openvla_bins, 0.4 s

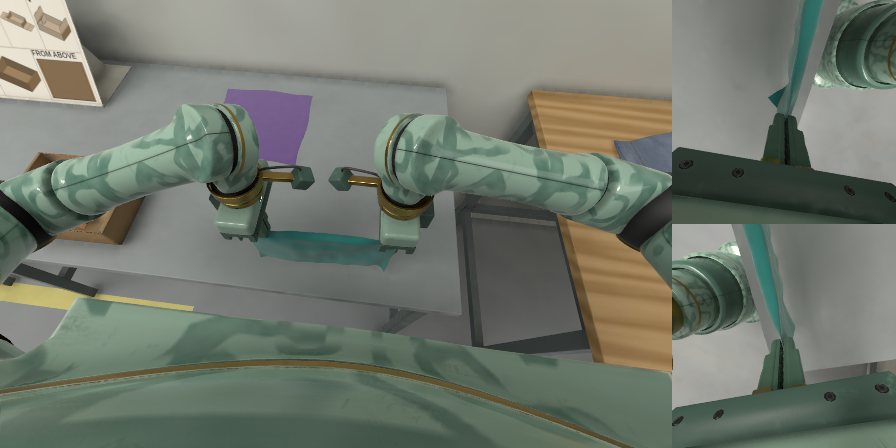R 87 27 485, 0 49 87, 10 -87 48, 2. L -126 9 494, 1 46 89, -11 88 -46, 2. Base. Head 7 63. Camera 1399, 0 -45 -89

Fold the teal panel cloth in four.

137 111 134 130 128 128 0 138 112 134 128 128 128 3 128 128 128 128 128
